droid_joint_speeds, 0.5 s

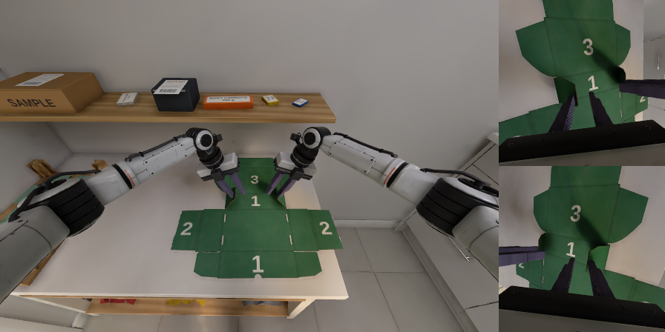R joints 67 23 -75 60 87 -72 31, 573 -95 839, 0 36 -93, 1 -93 -36, 36. L joints 66 17 -73 59 82 -73 36, 571 47 837, 1 -36 -93, 1 -93 36, 36. Torso joints 403. Base. Head 0 44. Camera 152 0 1376, 72 0 -69, 0 -100 0

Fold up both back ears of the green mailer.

[-0.21, -0.09, 0.13, -0.26, 0.14, 0.19, -0.35, 0.72, -0.19, -0.08, 0.10, -0.26, 0.16, 0.23, -0.35, 0.72, 0.000, 0.000, 0.000, 0.000, 0.00, 0.00]
